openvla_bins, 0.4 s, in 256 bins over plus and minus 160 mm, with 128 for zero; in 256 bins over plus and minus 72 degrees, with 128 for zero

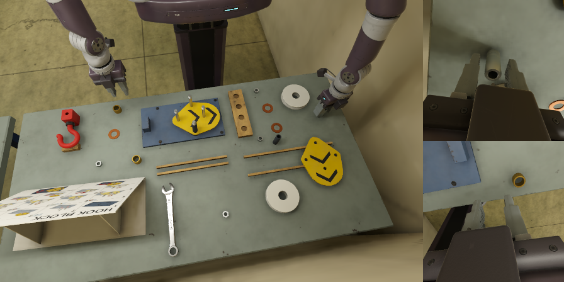R -318 -173 805, 1 39 92, -99 15 -5, 32. L 430 -119 896, 1 40 92, -93 33 -13, 40. Base. Camera 816, 0 -40 -92

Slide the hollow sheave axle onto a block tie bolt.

128 128 128 128 128 128 87 128 128 128 128 128 128 0 128 128 128
